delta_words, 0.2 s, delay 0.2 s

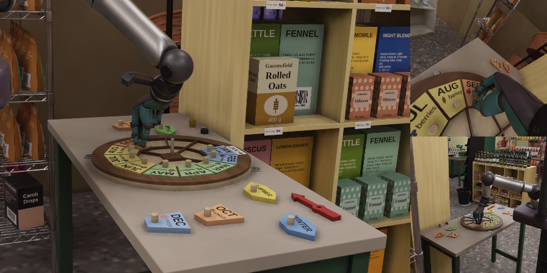R -138 398 1414, -8 100 0, -47 -4 88, 4, tips 15 36 124, 24 56 126, 5 55 125, -10 43 56, -22 42 51. Base. Camera 437, 1 26 97, 100 -5 0

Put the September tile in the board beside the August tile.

R right 0 open 5t500497500i500504500m500503500r500500500l500500500 B500500500
